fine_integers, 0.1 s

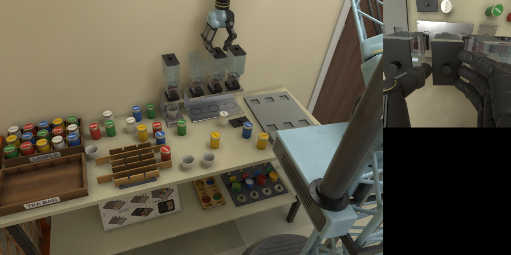R 785 244 352, 0 3 -100, -12 99 3, 46, tips 0 -40 175, 30 26 178, 0 30 178, -30 26 178. Base. Camera -402 600 962, 73 -15 -66, -19 -98 1
78453,24400,35207,-1918,31317,499,4647,0,-3957,17540,3034,2619,17785,0,3019,17770,-3034,2619,17766,0,0,0

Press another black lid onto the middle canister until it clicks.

78215,24394,36980,-1850,31318,503,3904,0,-3367,17544,3034,2663,17778,0,2661,17768,-3034,2658,17758,15,0,-1
